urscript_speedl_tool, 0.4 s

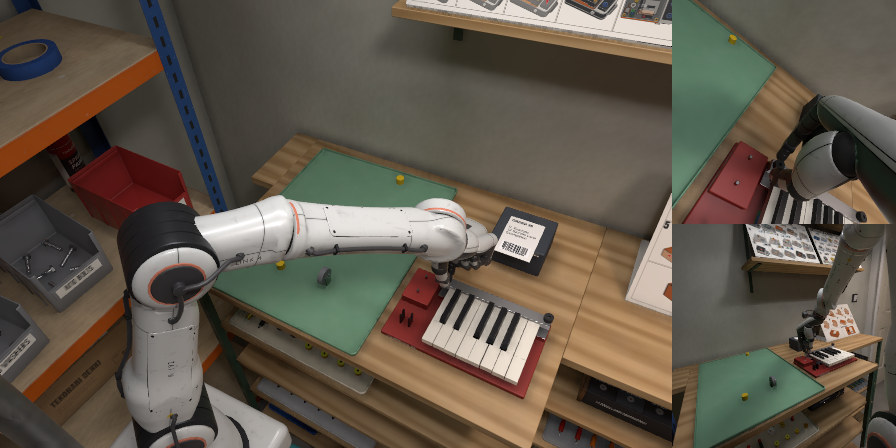R 162 853 665, 0 100 -3, 54 3 84, 3, tips 21 49 176, 23 83 178, 9 63 99, -14 58 88, -31 57 80. Base. Camera 1801, -6 71 70, 100 9 0

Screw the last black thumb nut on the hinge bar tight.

speedl(in_tool([0.000, 0.001, 0.001, 0.00, 0.00, 0.00]), a=5)
rq_move(247)
set_thumb([-0.034, 0.005, 0.001])
set_index([0.028, -0.006, 0.000])
set_middle([0.000, 0.000, 0.000])
set_ring([0.000, 0.000, 0.000])
set_little([0.000, 0.000, 0.000])
set_base([0.000, 0.000, 0.000])
